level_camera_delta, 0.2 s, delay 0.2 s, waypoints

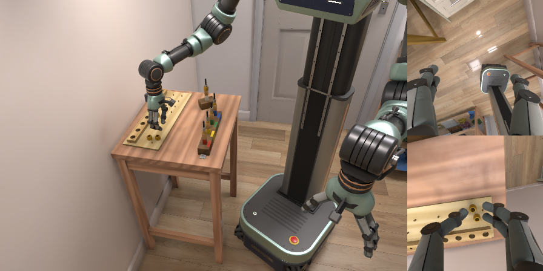R -222 746 966, -1 100 -4, -38 -4 -93, 26, tips 0 -22 145, 12 21 146, -12 21 147. L 256 597 374, 0 100 0, -72 0 69, 126, tips 0 75 145, 12 -74 147, -12 -74 147. Base. Camera 850, -4 65 76, 100 6 0

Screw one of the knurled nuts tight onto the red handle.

R444545518500523501499t500500500i500500500m500500500 L500500500 B500500499
